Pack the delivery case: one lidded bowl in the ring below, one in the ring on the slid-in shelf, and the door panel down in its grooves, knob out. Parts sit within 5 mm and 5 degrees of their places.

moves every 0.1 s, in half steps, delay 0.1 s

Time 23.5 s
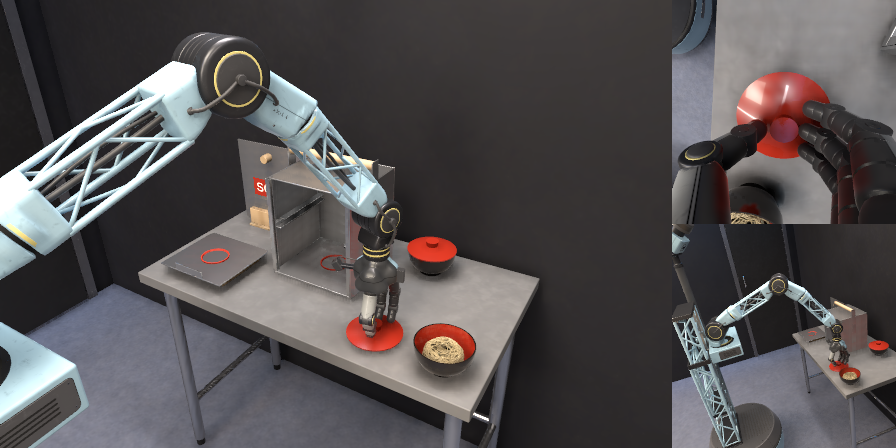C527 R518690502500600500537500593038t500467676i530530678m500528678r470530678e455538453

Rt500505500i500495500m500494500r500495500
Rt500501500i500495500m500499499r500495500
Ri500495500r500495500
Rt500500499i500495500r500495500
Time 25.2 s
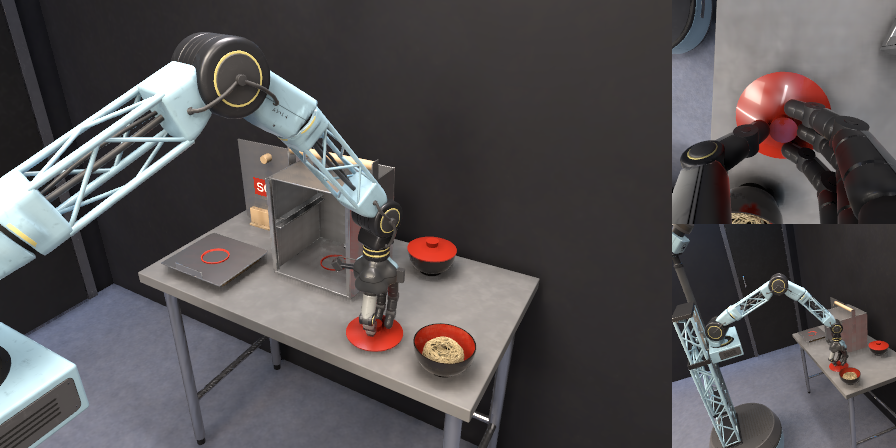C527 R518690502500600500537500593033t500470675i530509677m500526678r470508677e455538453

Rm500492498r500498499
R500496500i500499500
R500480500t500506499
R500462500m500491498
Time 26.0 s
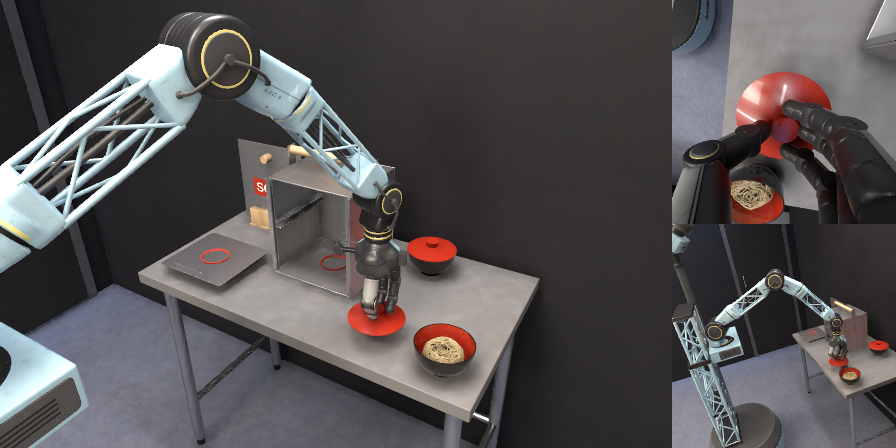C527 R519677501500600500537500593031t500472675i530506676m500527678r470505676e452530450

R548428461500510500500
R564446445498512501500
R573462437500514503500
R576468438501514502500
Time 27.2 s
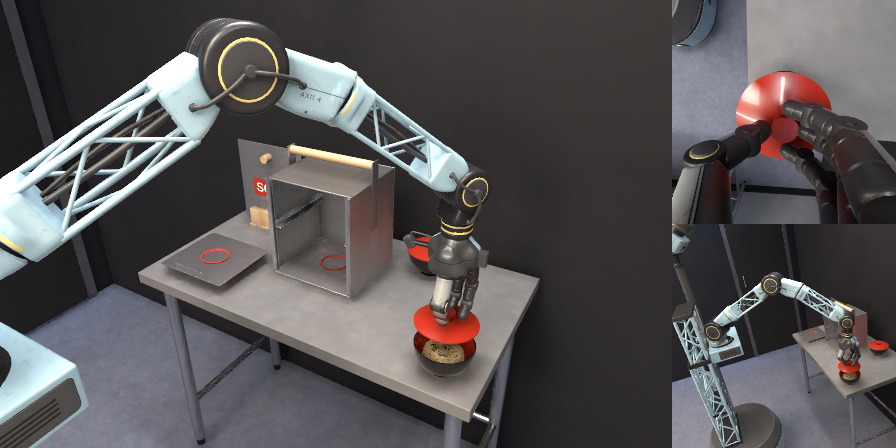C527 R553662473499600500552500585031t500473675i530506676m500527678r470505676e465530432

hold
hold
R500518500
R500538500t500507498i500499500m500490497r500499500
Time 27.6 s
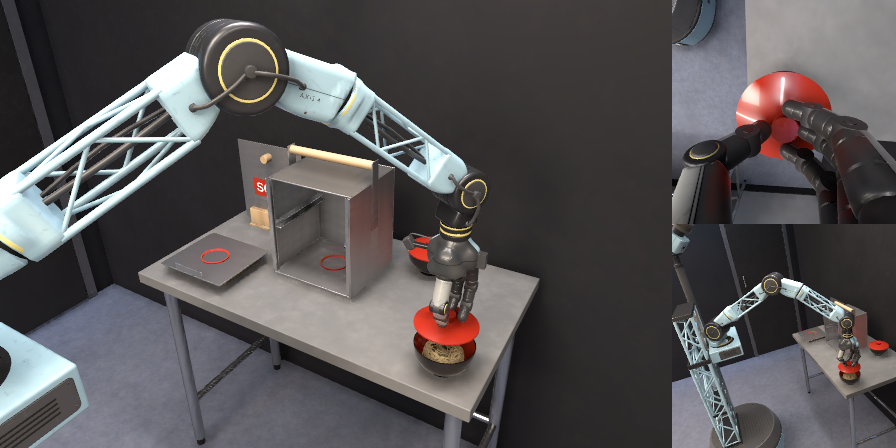C527 R553662473500600500552500585031t500473675i530506676m500527678r470505676e465531432

R500548500
R500542500
R500534500
R500528500
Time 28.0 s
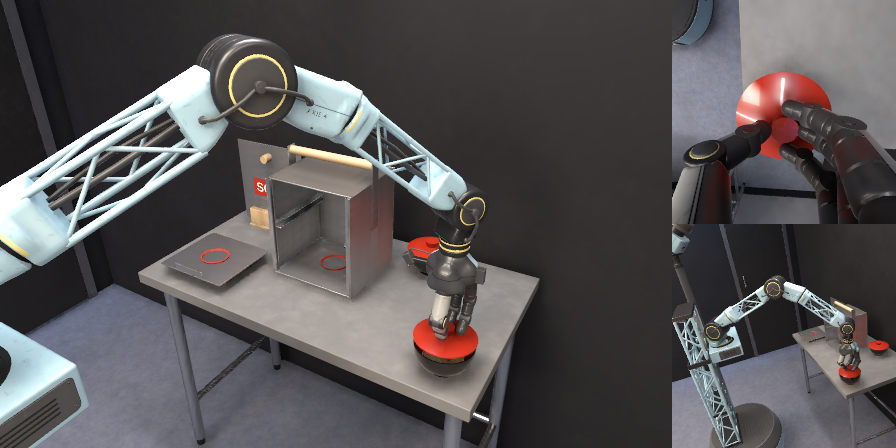C527 R553671473500600500552500585031t500473675i530506676m500527678r470505676e467536433

R500516500
hold
hold
hold
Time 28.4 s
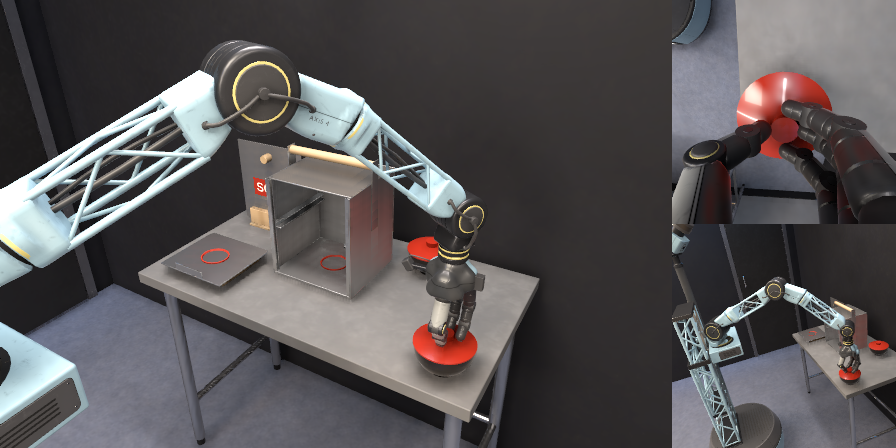C527 R553675473500600500552500585031t500472675i530505676m500527678r470505676e468538434

Rt500505498m500492498
R500498500t500502500m500497500
Rt500499500m500501500
R500496500i500501500r500501500
Rt500499500i500502500m500501500r500502500
R498496501
Rt500497499i500504500m500503499r500504500
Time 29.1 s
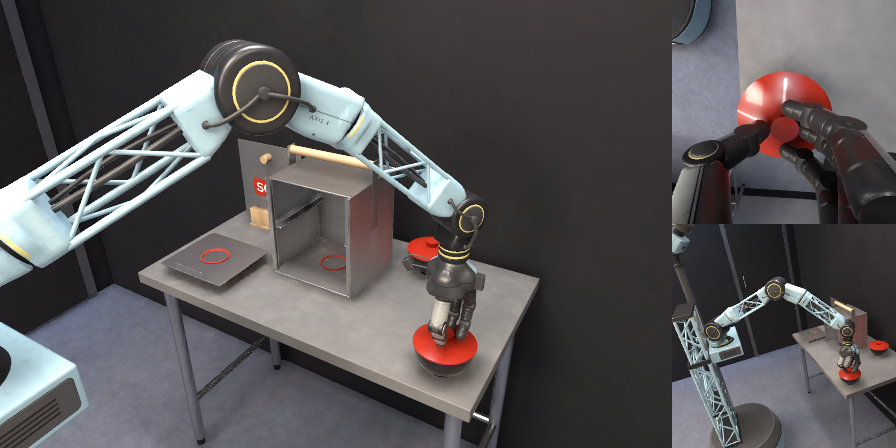C527 R553674473500600500552500585035t500471676i530506676m500529679r470505676e468538433

R500498500t500493500i500510501m500507499r500510501
Rt500490500i500517501m500509499r500518501
Rt500488500i500520501m500510500r500523501
Rt500497500i500513501m500500501r500514501
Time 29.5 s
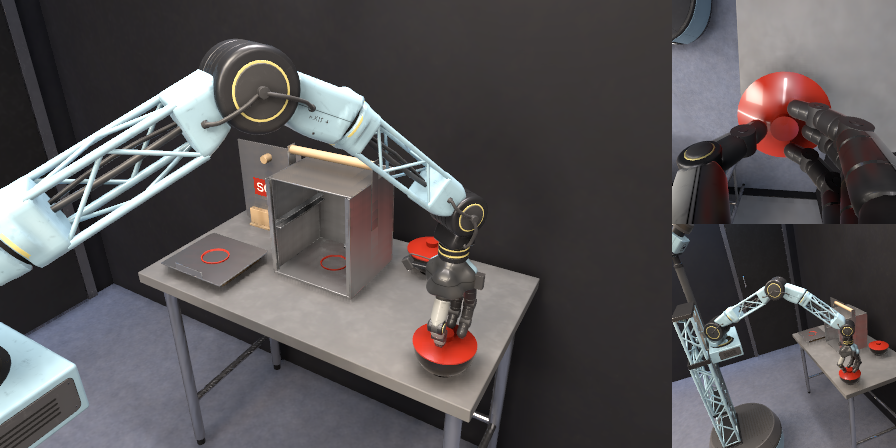C527 R553674473500600500552500585042t500467675i530512677m500533678r470512676e468538434

R500486500t500498500i500510501m500501500r500510501
R500466500t500496501i500509501m500503500r500508501
R488448505503504497500t500492501i500511501m500508500r500510501
R472444510506510495500t500490500i500512500m500510500r500511500
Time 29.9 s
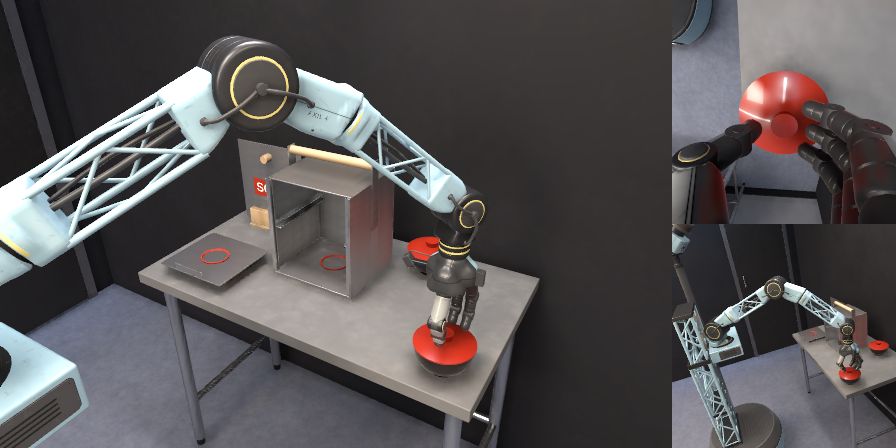C527 R553671473500600500552500585055t500460676i530531678m500538678r470531678e467536433

R454460520510518490500t500488500i500512500m500511500r500512500
R439482527513524484500t500488500i500512500m500511500r500512500
R430498529514526483500t500487500i500512500m500512500r500512500
R429500527514526483500t500488500i500512500m500512500r500512500
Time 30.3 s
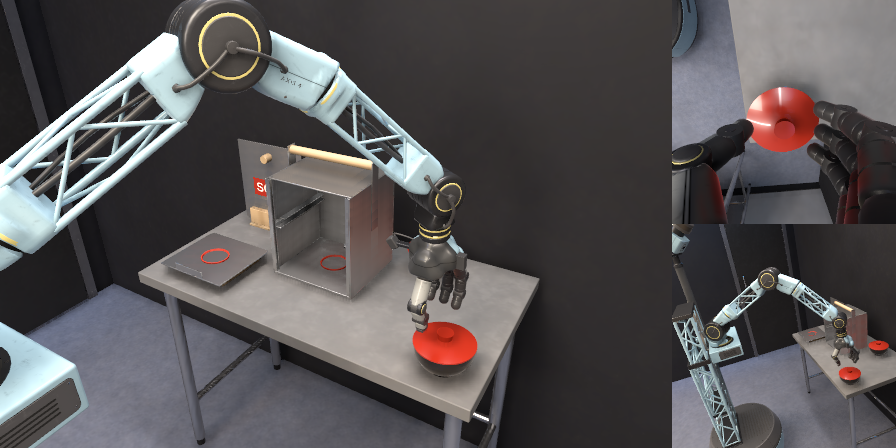C527 R544663477508599507562490578079t500448676i530545678m500550678r470545678e458522433

R429502527514528483500t500488500i500511500m500512500r500512500
R428502529516528482500t500488500i500511500m500512500r500512500
R428502529516528482500t500487500i500511500m500511500r500511500
R429502527514528483500t500487500i500512500m500511500r500511500
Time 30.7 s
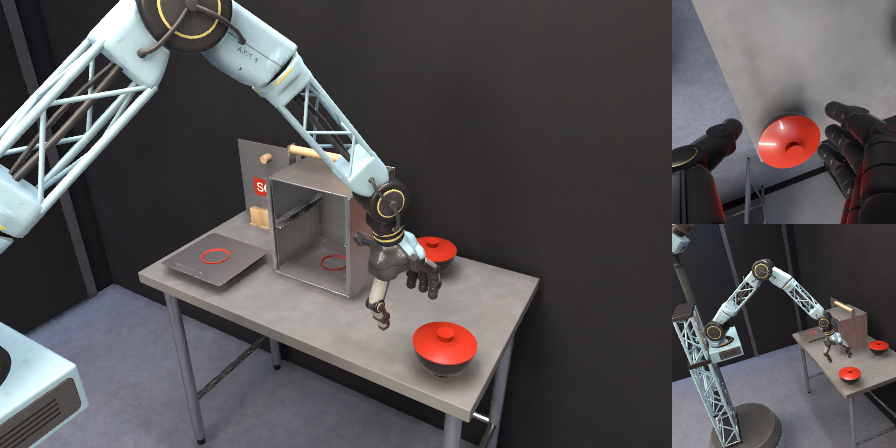C527 R530663483523596515574473562107t500434676i530559679m500565678r470559678e446511436

R430504529516526484500t500488500i500512500m500511500r500511500
R434506526517526483500t500488499i500512499m500511499r500512499
R439508517521526485500t500487499i500511499m500511499r500512499
R442508511523524487500t500489500i500511500m500511500r500511500
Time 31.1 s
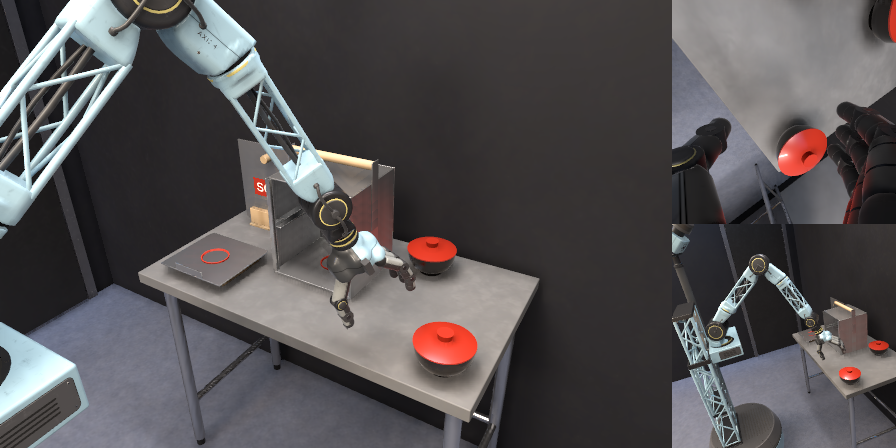C527 R515664489538590521580456541136t500420676i530574679m500579678r470573678e434505443

R450510502524522488500t500494501i500509500m500509500r500508501
R453512500528518490500t500498501i500508500r500507500e543502454
R461514493531516490500t500497500m500501500e566510438
R469514487532514492500i500502500e572520436
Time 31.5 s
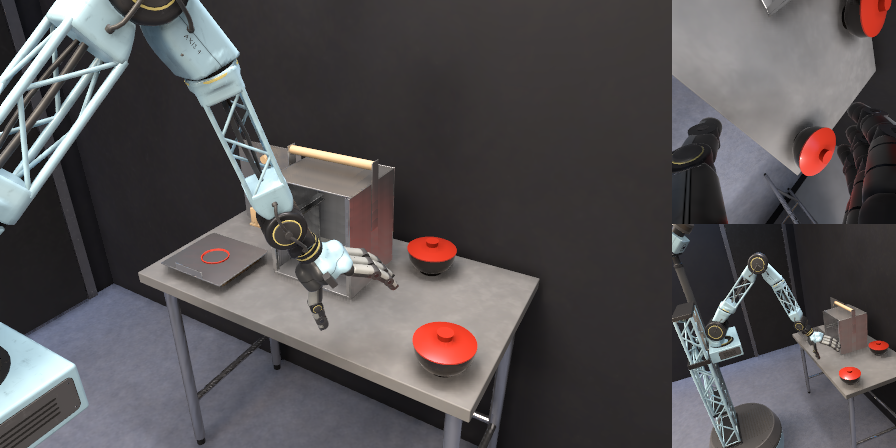C527 R504666490550581529581444518152t500410677i530586678m500591678r470586678e435504439

R474516485535512495500t500498499e576530438
R483516480536510496500t500501500m500499500r500501500e578538438
R493516472537510498500t500502500m500498500e582546433
R500516469538508499500
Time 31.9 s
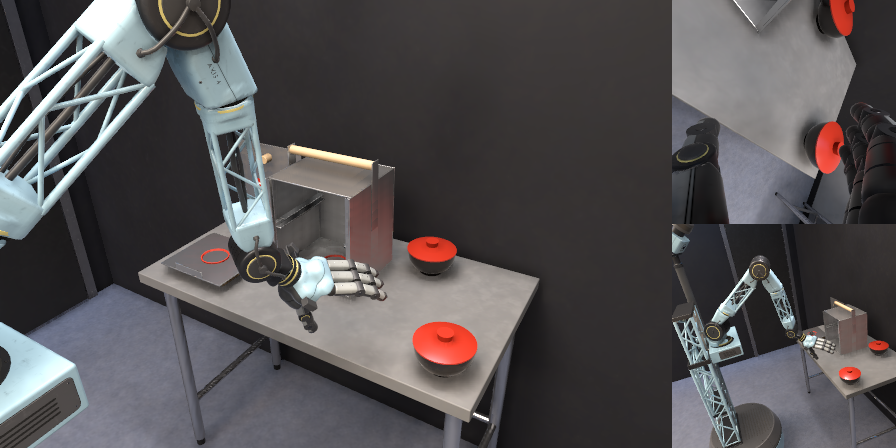C527 R499668487558570541578438495152t500408676i530589678m500590678r470588678e450509427

R512516464538508502500
R521518459537506504500
R531516456538504505500e570558409
R539516450538504508500e563558401
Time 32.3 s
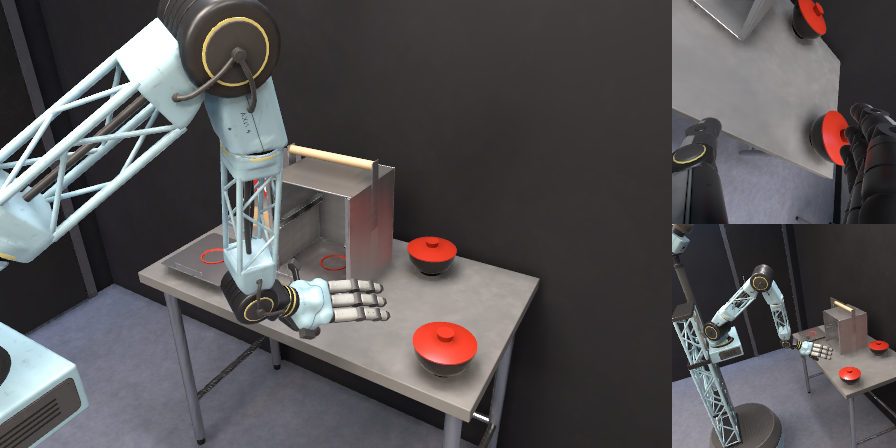C527 R501671479561558554578443474152t500409676i530589678m500589678r470589678e466520412

R548516445537502511500e559560384
R554518443537500511500
R557518443536500512500
R557516443536502512500
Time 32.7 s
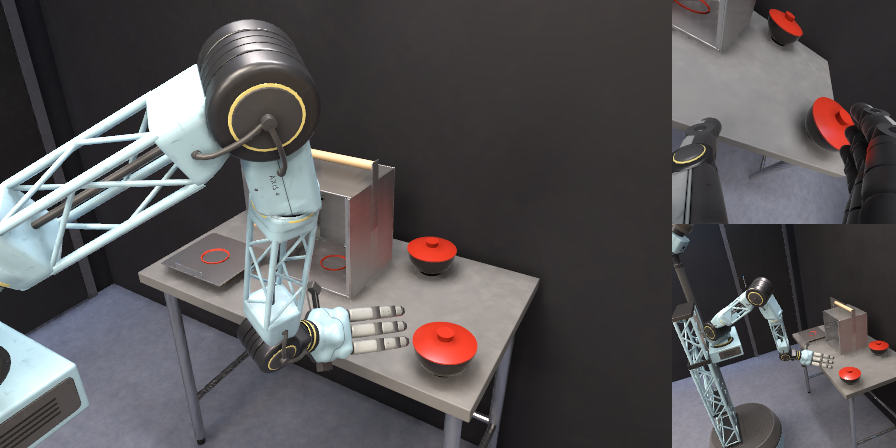C527 R510674469558547566581458459152t500409676i530589678m500589678r470589678e478532390

R557516440536502512500
R557518440536500512500
R557518440536500512500
R555518441535502510500
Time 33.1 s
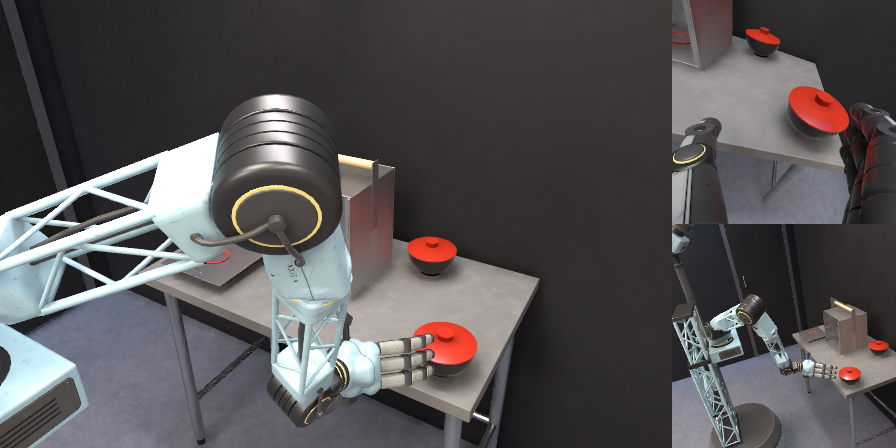C527 R522677458556534576583478449152t500409676i530589678m500589678r470589678e484545364

R558522454533502509500
R559530474528500508500
R549532496518500506500
R533526515
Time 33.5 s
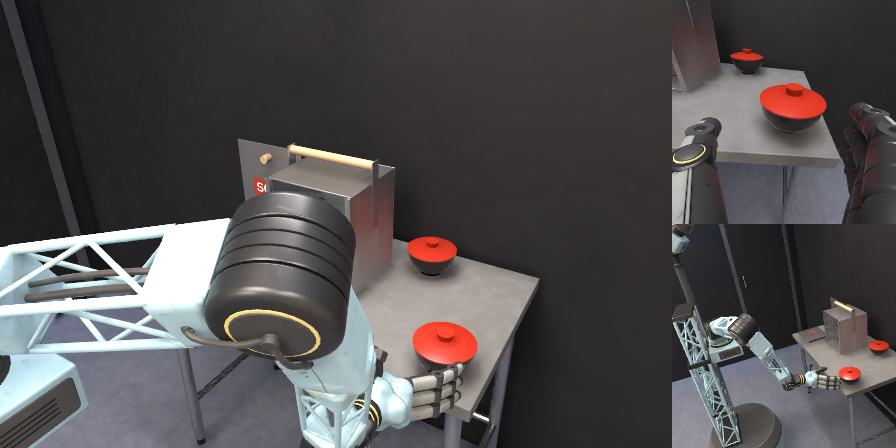C527 R534681449554520582583497445152t500409676i530589678m500589678r470589678e486561348

R517514517503502500500
R506506508
hold
hold
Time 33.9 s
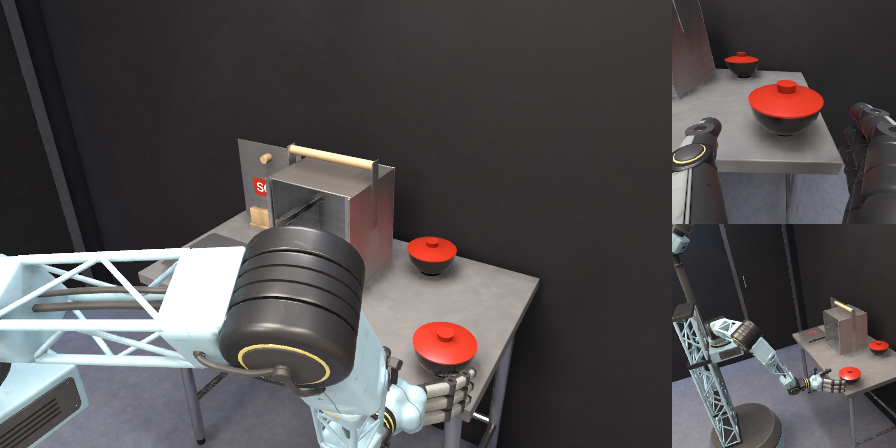C527 R539685452555517582583501444152t500409676i530589678m500589678r470589678e487568348

R513504515
R527510532
R536512550499498498500
R543510558
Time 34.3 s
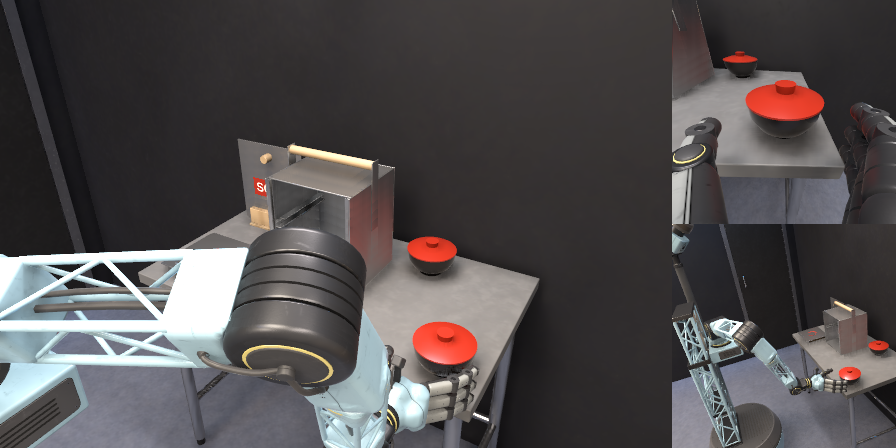C527 R540685453555517582583500444152t500409676i530589678m500589678r470589678e488569351

R543508558
R536506553498502501500
R527502542
R520498530
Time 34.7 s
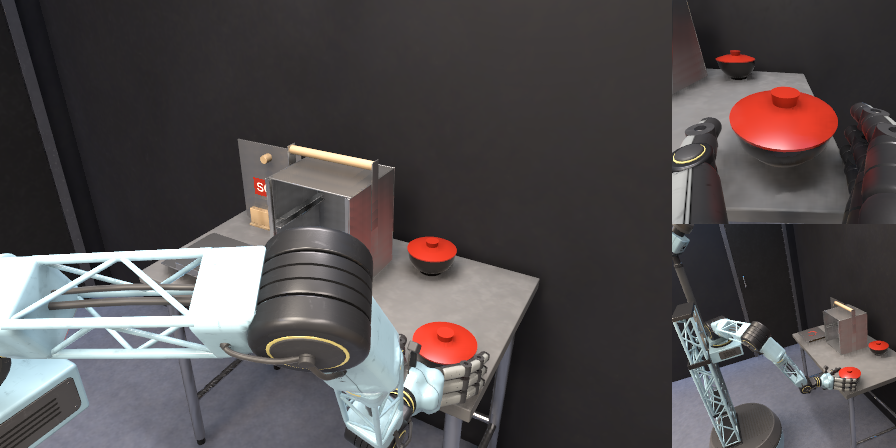C527 R550688467554517582584500445152t500409676i530589678m500589678r470589678e491574360

R511498517
hold
R500500500
hold
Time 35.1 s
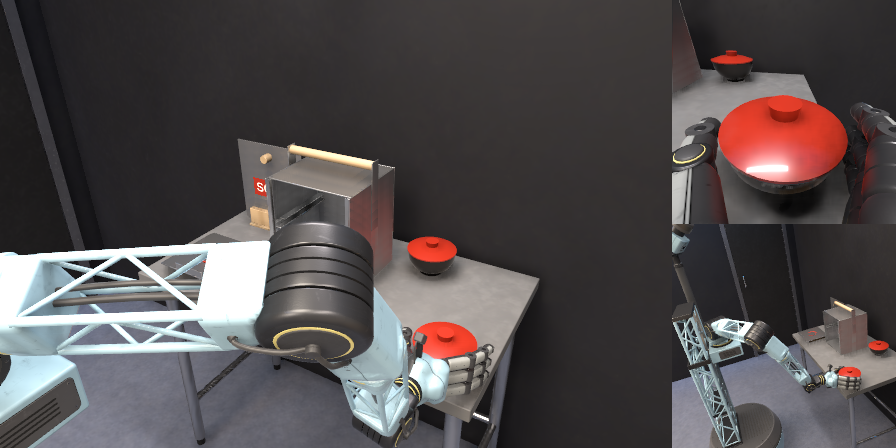C527 R553687471554517582583500445152t500409676i530589678m500589678r470589678e491574363

hold
hold
R499500498
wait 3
Rt500503500i500496500m500496500r500496500
Rt500506500i500493500m500493500r500493500
Rt500509500i500491500m500490500r500490500
Rt500510500i500490500m500490500r500490500
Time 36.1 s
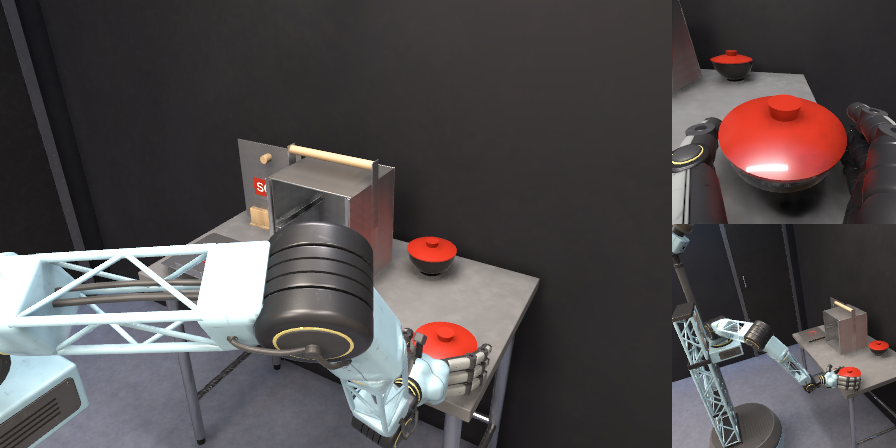C527 R553688471555518582583500445146t500414677i530583678m500583678r470583678e491574363

Rt500509499i500490500m500490500r500490500
Rt500507499i500489500m500490500r500490500
Rt500506499i500489500m500489500r500489500
Rt500494500i500489500m500501500r500489500
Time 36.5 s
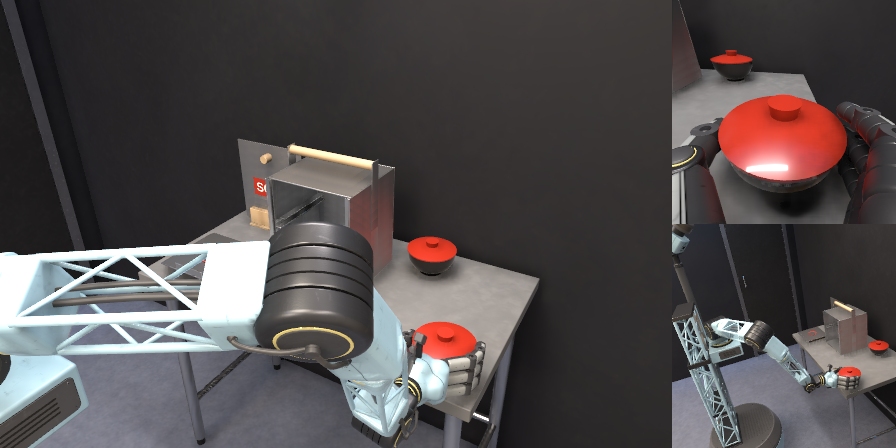C527 R553688471555518582583500445126t500423676i530570678m500572678r470570678e491574363

Rt500499501i500501500m500499500r500501500
Rt500507503i500501501m500496501r500501501
Rt500515503i500499501m500491501r500499501
Rt500515502i500495500m500491501r500495500
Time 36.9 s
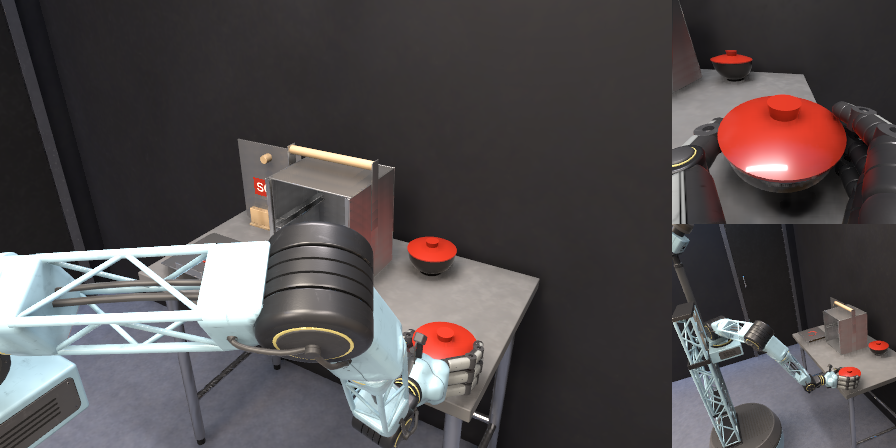C527 R553688471555518582583500445126t500422677i530567679m500571678r470567679e491574363

Rt500517501i500492500m500487501r500492500
Ri500493500m500484501r500493500
Rt500515500m500481501r500492500
Rt500515501
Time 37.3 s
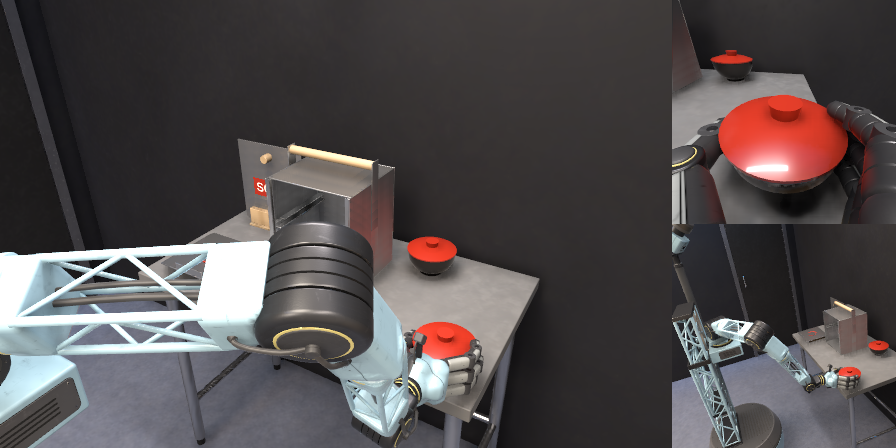C527 R553688471555518582583500445123t500426677i530559679m500572677r470563679e491574363

Rt500516501i500499499
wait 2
R492480496
R483462496
R465454511
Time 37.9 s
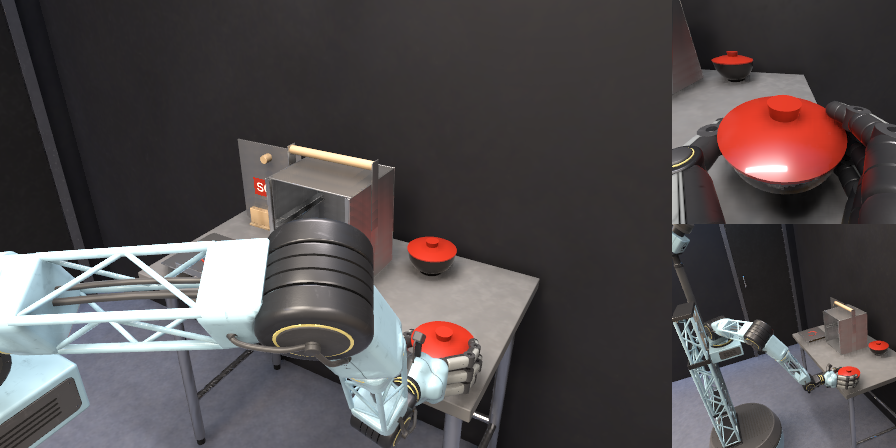C527 R552685471555518582583500445123t500426676i530558678m500572677r470562678e491573363

R444460533
R429468556
R420472566
R414480568
